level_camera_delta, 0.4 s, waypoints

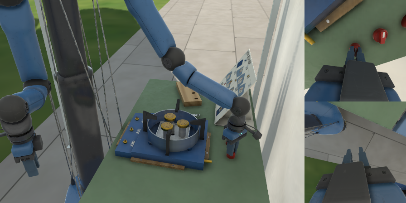R -382 587 569, 0 100 -1, 28 -1 -96, 24. L 325 740 805, 1 100 0, 81 -1 58, 11. Base. Camera 768, -1 52 85, 100 1 0

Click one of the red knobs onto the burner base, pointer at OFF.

R500500500 L466458475500522500489
